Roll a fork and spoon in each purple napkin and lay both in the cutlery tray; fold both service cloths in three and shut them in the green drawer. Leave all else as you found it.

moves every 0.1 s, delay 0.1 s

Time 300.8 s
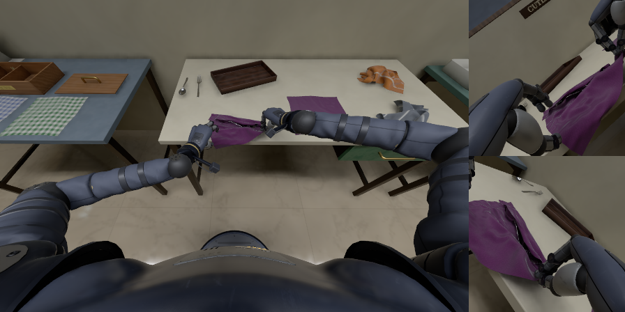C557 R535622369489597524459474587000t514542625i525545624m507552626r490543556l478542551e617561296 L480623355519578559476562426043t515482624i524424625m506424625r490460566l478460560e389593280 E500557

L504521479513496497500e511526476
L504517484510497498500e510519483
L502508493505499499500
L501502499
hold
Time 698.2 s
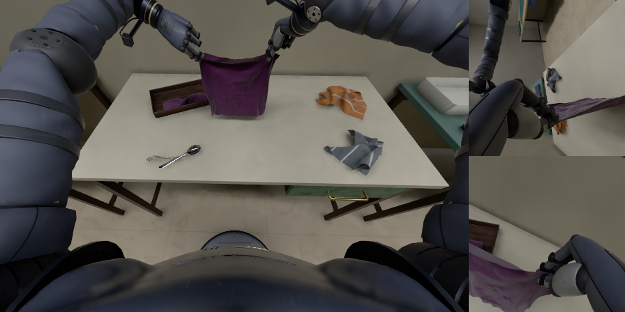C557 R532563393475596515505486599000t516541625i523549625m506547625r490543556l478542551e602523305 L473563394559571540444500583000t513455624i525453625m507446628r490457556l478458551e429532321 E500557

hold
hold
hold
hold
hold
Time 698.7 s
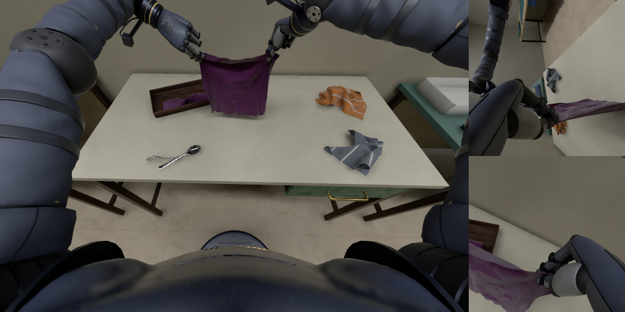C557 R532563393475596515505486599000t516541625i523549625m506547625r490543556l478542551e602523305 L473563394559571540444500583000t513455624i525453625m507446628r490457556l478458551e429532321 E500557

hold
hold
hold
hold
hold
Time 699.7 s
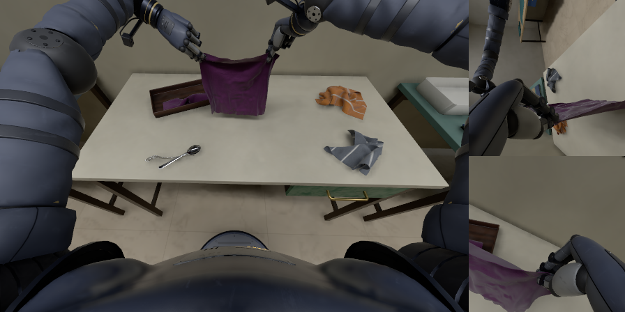C557 R532563393475596515505486599000t516541625i523549625m506547625r490543556l478542551e602523305 L473563394559571540444500583000t513455624i525453625m507446628r490457556l478458551e429532321 E500557

hold
hold
hold
R500501506 L500502506500496500500
R500503512 L501504511500492500500
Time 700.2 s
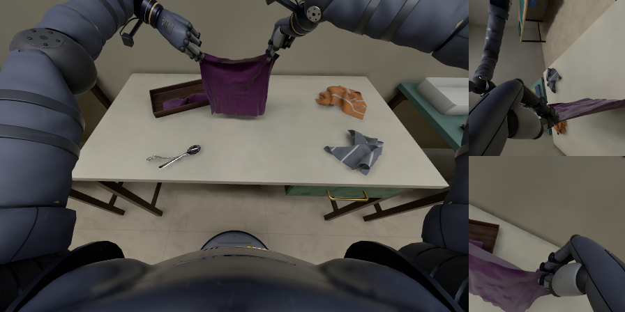C557 R532563393475596515505486599000t516541625i523549625m506547625r490543556l478542551e602523305 L473563394559571540444500583000t513455624i525453625m507446628r490457556l478458551e429532321 E500557

R500506513 L501506512500491500500
R500508511 L500507510500491500500
R500508507 L500507507500491500500
R500507503 L500507503500492500500
R500509500501501500500 L500509499501498500500
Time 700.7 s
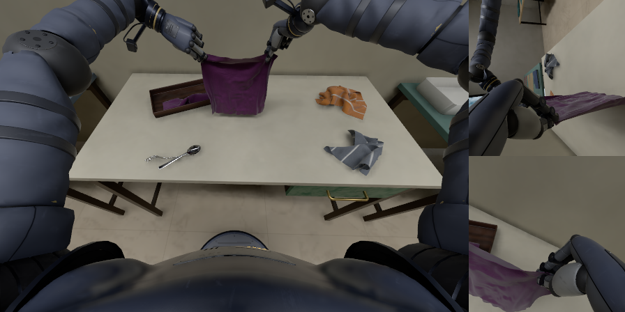C557 R532566399474596514505486599000t516541625i523549625m506547625r490543556l478542551e599525308 L473566400551571549431500573000t513455624i525453625m507446628r490457556l478458551e425532320 E500557

R500512498502501500500 L500511497503504501500
R501514495503500500500 L500515496503507502500
R501516492504500500500e508503496 L499516494503508502500
R500517490503501500500 L499517492503508501500
R499518489503501500500 L499518490502507501500
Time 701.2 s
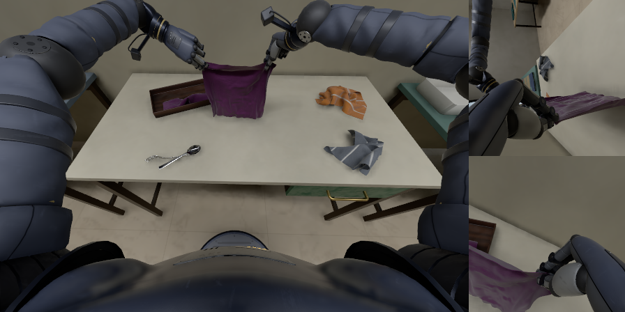C557 R532573398475595519506482598000t516541625i523549625m506547625r490543556l478542551e601528307 L473573398553570548436495577000t513455624i525453625m507446628r490457556l478458551e423534319 E500557

R499519488503501500500 L499519489502507502500
R500520487503501500500 L500520488503508502500e493501498
R501519488503501500500 L500519488503508502500
R500519487503500500500 L500518488503507502500
R500519486503499500500e508509496 L500518487502507502500
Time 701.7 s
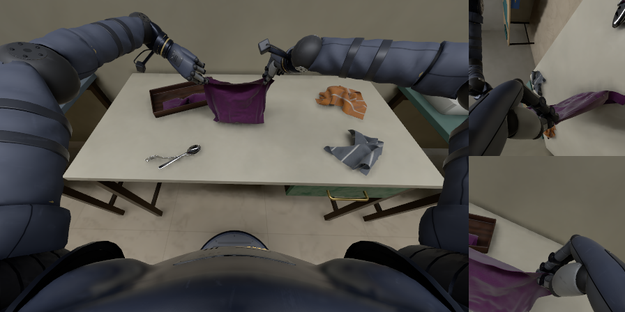C557 R532583391475594525508476597000t516541625i523549625m506547625r490543556l478542551e605533306 L473584392557569544448489585000t513455624i525453625m507446628r490457556l478458551e419535319 E500557

R500519485503499501500 L499519486502507503500
R500519484503498501500 L499519484502508503500
R501520482503498501500 L500519483502508503500
R501520481504498502500 L500519482502507503500
R501519480504498502500 L499519480502507503500
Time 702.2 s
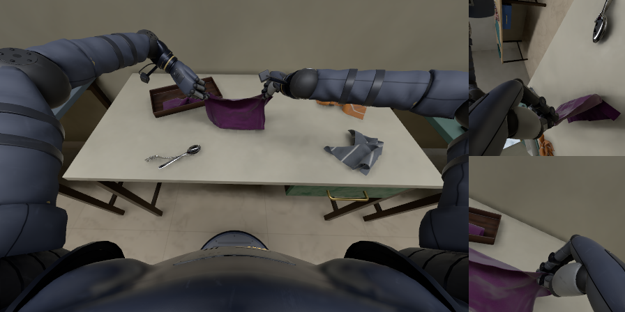C557 R532594383473592530506471595000t516541625i523549625m506547625r490543556l478542551e611540303 L473594384560570539461483591000t513455624i525453625m507446628r490457556l478458551e414537317 E500557

R500519479503498502500 L499519480502507503500
R500519478503498501500 L500518479501507503500
R501519478504498501500e509513491 L499518479501507503500
R501519479504498502500 L499518479502507503500e492499496
R500518479503498501500 L500517479502507503500e493498496
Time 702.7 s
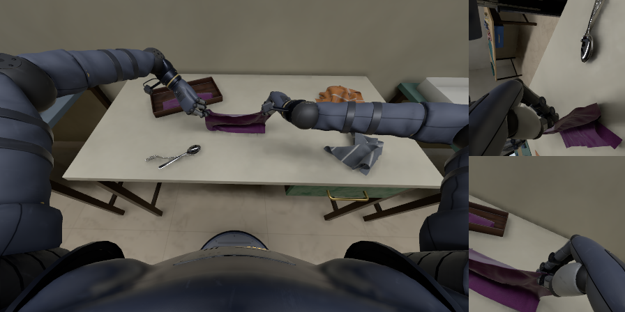C557 R532604371469588535503464593000t516541625i523549625m506547625r490543556l478542551e617549298 L473605372561572533475478594000t513455624i525453625m507446628r490457556l478458551e408537314 E500557

R500518479503498501500 L500516480502507503500e494498496
R500517479503498502500 L499516480502506503500e494498496
R500515479 L500514480502505502500
R500515478502499501500 L500515479502504502500
R500515478502498501500 L500515478502504503500
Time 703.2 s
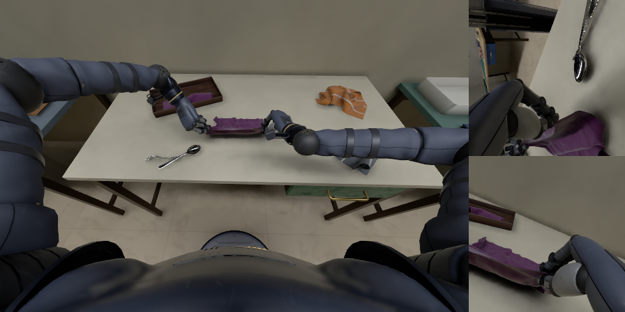C557 R532614360466586539501459591000t516541625i523549625m506547625r490543556l478542551e620558292 L472614361561574529487473595000t513455624i525453625m507446628r490457556l478458551e404536312 E500557

R501515478502499501500 L500514478502504503500e489506494
R500514478502499501500 L500514479502504503500
R500514479502499501500 L499513480502504503500
R500513480502499502500 L500512480502504503500
R500511482502499502500 L500510481502504502500
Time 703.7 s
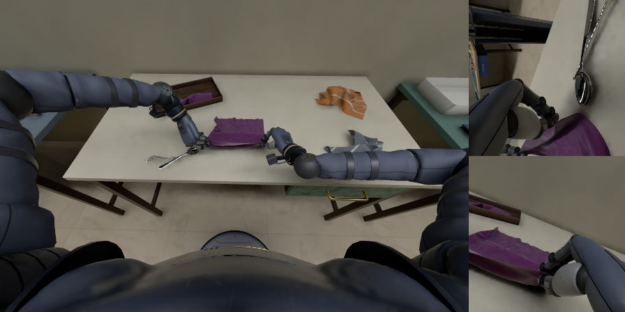C557 R532622348464583542500455589000t516541625i523549625m506547625r490543556l478542551e623566287 L472623349559576528496468595000t513455624i525453625m507446628r490457556l478458551e399538309 E500557

R500510483502499501500 L500509483501503502500e494503496
R500508484501498501500 L500507485501502502500e492506495
R500508486 L500507485
R500508487501499500500 L500506486500501500500
R500507487 L500506486
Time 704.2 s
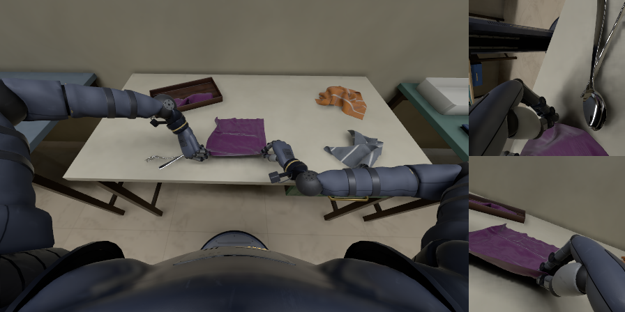C557 R532628339460581543499453588000t516541625i523549625m506547625r490543556l478542551e625571282 L472628340558577527502466594000t513455624i525453625m507446628r490457556l478458551e396540307 E500557

R500506488501499500500e501503498 L500505487500501501500
R500506488 L499505488500501501500
R500504489501499500500 L499504489
R500504490501498500500 L500503489500501500500
R500504491 L500502490e496505497
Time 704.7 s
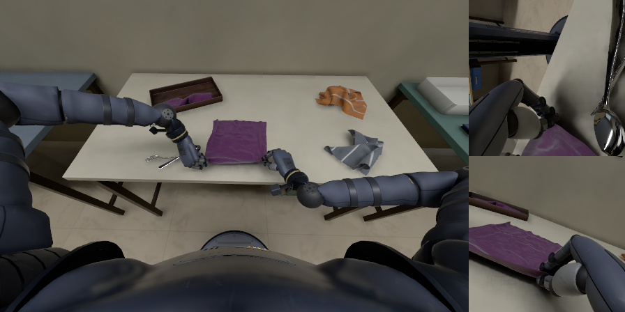C557 R532630332460580544498451587000t516541625i523549625m506547625r490543556l478542551e625573280 L472630332558577526503466594000t513455624i525453625m507446628r490457556l478458551e394540306 E500557

R500503492 L500501491500501500500e493508495
L500501495
R500501499
hold
hold
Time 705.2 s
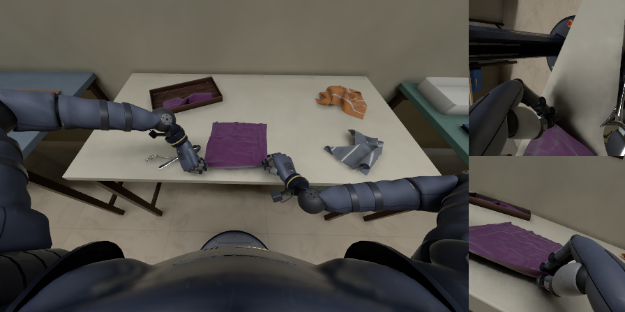C557 R532632329459580544497451587000t516541625i523548625m506547625r490543556l478542551e626574278 L472631329558577526504465594000t513455624i525453625m507446628r490457556l478458551e392542304 E500557

hold
hold
hold
R500500498 L500501497
R500500495 L500502495
R500500495 L500501496
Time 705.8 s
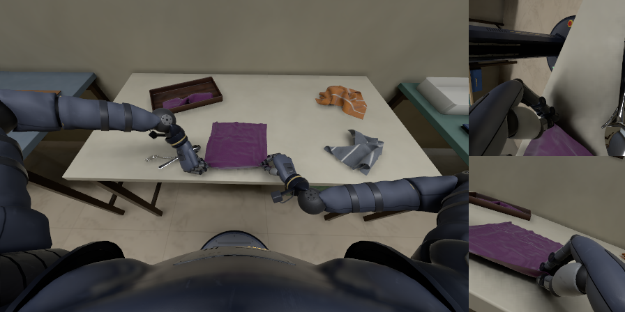C557 R532632328459580544497451587000t516541625i523548625m506547625r490543556l478542551e626574278 L472631328558577526505466594000t513455624i525453625m507446628r490457556l478458551e392542304 E500557

R500500496i496486494 L500501497t505474487
Rt501521491i498493497m499494495r500499502l500499501 Lt504483492i496506497m498512492r500501502l500501501
R500500498t500503497i501506501m500507499r500498506l500499503 Lt503501498i499494500m499500496r500501504l501501503
Rt499490499i501514500m501516500r500498505l501497506 Lt502514501i499486501m499491498r500504507l501503506
Rt499488500i501516501m501517501r500499507l501498507 L500499500t503518502i501485501m499491498r500502507l501502507
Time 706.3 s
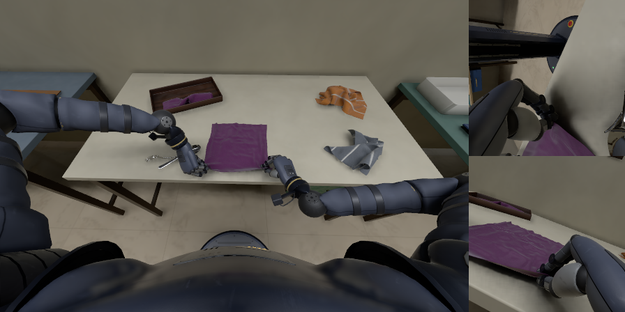C557 R532632326459580544497451587000t515540624i523551626m505551624r490541560l478540553e626574277 L472632327558577526505466594000t513455622i524449625m507443626r490458559l478459553e392542304 E500557

Ri500514500m501512501 Lt502516502i499487500m500492500r500501505
Rt500495500i500506499m500504500r500499503 Lt500506500i499495500m500497500r500499503l500500502
R500499500t500499500i500501499r500500501 Lr500500502l500500501
R501499499t500498500i500501499m500501500r500500501 Lt500501500i500499500m500498500
R501499498 L499499498t500501500
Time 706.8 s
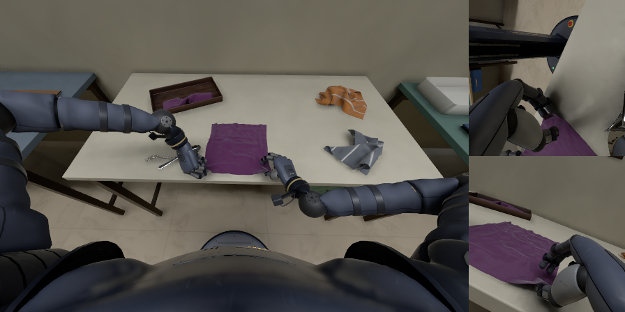C557 R532632326459580544497451587021t515529624i523565625m506565625r490540566l479539559e626574277 L472631327558577526505466594021t515472624i523435626m506435625r490460566l479461559e392542304 E500557

R502499496 L497498496
R504498493 L495496494
R505496491 L494495492
R507495490 L494494491
R508495491 L493493491e491499491
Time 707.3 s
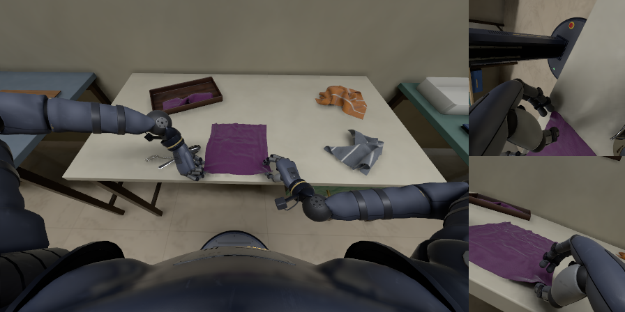C557 R534630323459580544497451587024t515527624i523567625m506566625r490540566l479539559e628573275 L470630324558577526505465594024t515473624i523434625m506433625r490460566l479461559e389541302 E500557

R509494493 L492492493e489502489
R510494495500499501500 L491491496e491502490
R511493499500496502500 L491489499e491499490
R512492501499494503500 L491486500
R515491503499493503500 L491483501
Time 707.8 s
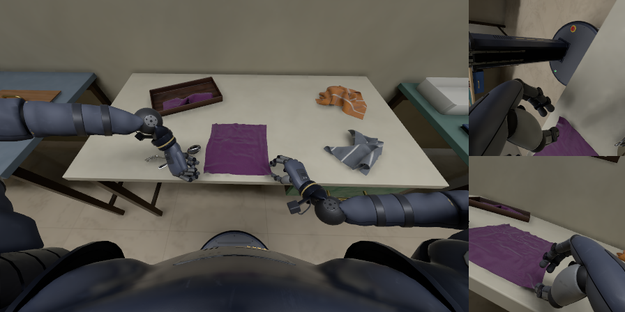C557 R539627320456579542494451587024t515527624i523567625m506566625r490540566l479539559e633568267 L465625322558577526505465594024t515473624i523434625m506433625r490460566l479461559e384541296 E500557

R516489505499492504500 L490480502
R518488506499492504500 L489478503
R518488506499493503500 L489478504
R511492504499496502500 L494486503
hold
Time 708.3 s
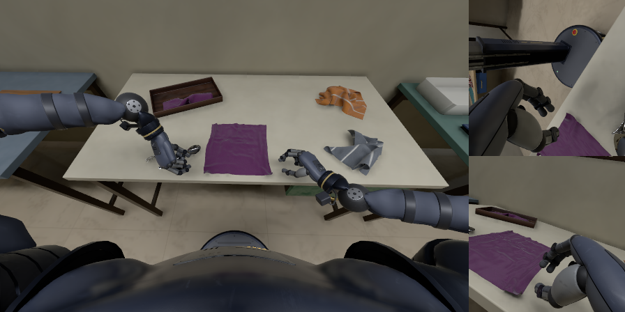C557 R548621323446577534486452586024t515527624i523567625m506566625r490540566l479539559e638557254 L459613324558577526504465594024t515473624i523434625m506433625r490460566l479461559e379537290 E500557

L500500501
hold
R498499501500500499500 L498500500499500501500
R490495506499498496500 L488498502497498504500
R480491512497496493500 L478495506494497507500
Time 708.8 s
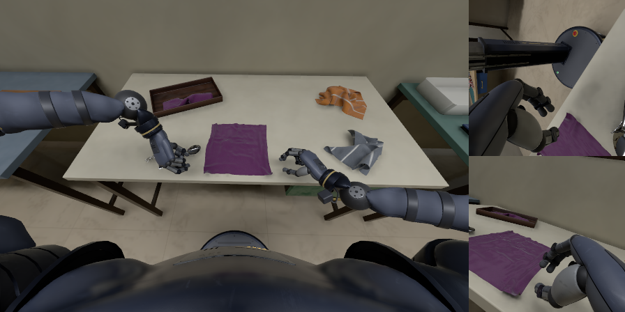C557 R547621323447578533484453587024t515527624i523567625m506566625r490540566l479539559e638556253 L458613324557579525505467594024t515473624i523434625m506433625r490460566l479461559e379537290 E500557

R474490514497496491500e492498534 L474495508492496509500
R472490513497496490500e489493541 L475496507492496509500
R473491512496495490500 L476496507492496509500
R473492511496495490500 L477496506493496509500
R473493511496496490500 L478497506493496509500
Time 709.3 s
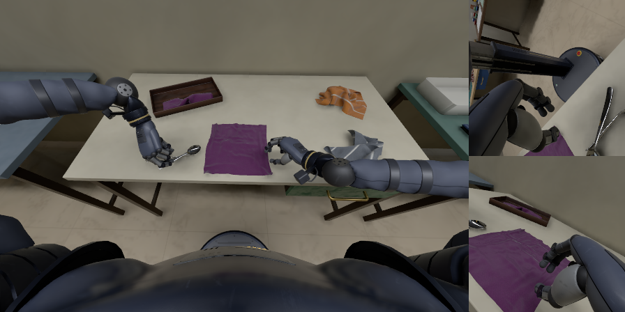C557 R533616330458588523469462587024t515527624i523567625m506566625r490540566l479539559e633554272 L444611327541590516502481598024t515473624i523434625m506433625r490460566l479461559e379534290 E500557

R472495511496496491500 L478498506492495510500e504503506
R471497512497496491500 L479499507492495510500
R470497511497496491500t500496500i500504500m500505500e465479542 L480499507493496509500e504500505
R469498510497497493500t500487500i500512500m500513500e463479539 L482499506493496509500e508497509
R469499510497498494500t500485500i500515500m500515500e463485533 L483500505493496509500t500502500i500498500m500498500
